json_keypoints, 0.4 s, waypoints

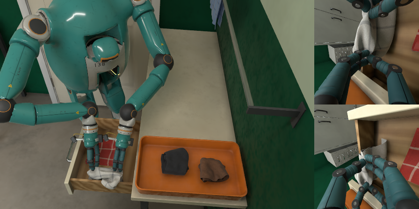R 429 -274 773, 52 -33 -79, -59 53 -61, 0, tips 0 -9 145, 12 3 146, -12 4 146. L 499 -200 774, 43 -55 -72, -54 48 -69, 0, tips 0 10 144, 12 -1 146, -12 -1 144. Base. Camera 1016 -468 1760, -51 46 -72, 63 78 4
{"right": {"points": [367.1, -234.7, 867.4, 435.4, -279.2, 778.8, 423.5, -268.6, 766.6], "thumb": [0.0, -8.9, 144.8], "index": [11.5, 3.4, 146.1], "middle": [-11.5, 3.7, 146.3]}, "left": {"points": [447.9, -134.0, 860.0, 493.7, -195.1, 766.9, 504.5, -204.8, 780.7], "thumb": [0.0, 10.1, 144.1], "index": [11.5, -0.8, 145.7], "middle": [-11.5, -1.3, 144.4]}, "base": [0.0, 0.0, 0.000]}

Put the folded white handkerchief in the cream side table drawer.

{"right": {"points": [306.8, -202.2, 833.5, 364.4, -237.2, 733.7, 351.3, -225.4, 724.0], "thumb": [0.0, 11.6, 133.5], "index": [11.5, -12.4, 137.3], "middle": [-11.5, -12.7, 138.3]}, "left": {"points": [388.0, -100.5, 826.2, 422.7, -151.1, 722.6, 434.9, -162.1, 734.0], "thumb": [0.0, -7.8, 134.5], "index": [11.5, 14.0, 137.7], "middle": [-11.5, 10.2, 138.5]}, "base": [0.0, -0.1, 0.000]}
